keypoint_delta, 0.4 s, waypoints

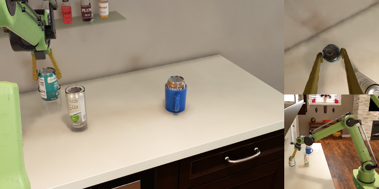R -340 603 1242, -6 90 43, 99 0 14, 64. Camera 747, 0 48 88, 100 1 0

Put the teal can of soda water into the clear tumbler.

R499534501513501501490500498
